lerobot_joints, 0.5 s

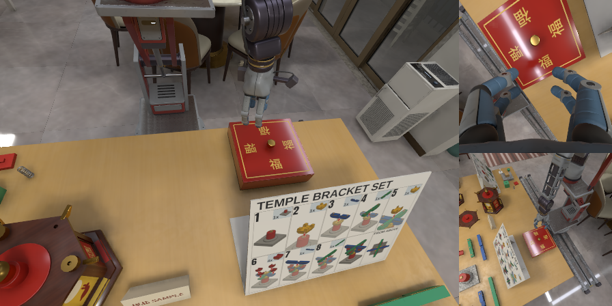R joints -31 45 116 19 12 42, 564 281 191, 7 12 -99, 87 -49 0, 54, tips 18 -35 147, 18 35 147, -18 36 147, -18 -35 147. Torso joints 612. Base. Camera 953 69 623, -51 21 -83, 21 97 11
{"j1.pos": -30.8, "j2.pos": 45.3, "j3.pos": 115.8, "j4.pos": 19.0, "j5.pos": 12.4, "j6.pos": 41.7, "grip.pos": 43, "thumb_x.pos": 18.4, "thumb_y.pos": -35.0, "thumb_z.pos": 146.8, "index_x.pos": 18.4, "index_y.pos": 35.2, "index_z.pos": 146.5, "middle_x.pos": -18.4, "middle_y.pos": 35.5, "middle_z.pos": 146.9, "ring_x.pos": -18.4, "ring_y.pos": -35.2, "ring_z.pos": 146.8, "t1.pos": 612.2, "forward.pos": 0.0, "left.pos": 0.0, "turn_left.pos": 0.0}

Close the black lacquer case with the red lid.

{"done": true}
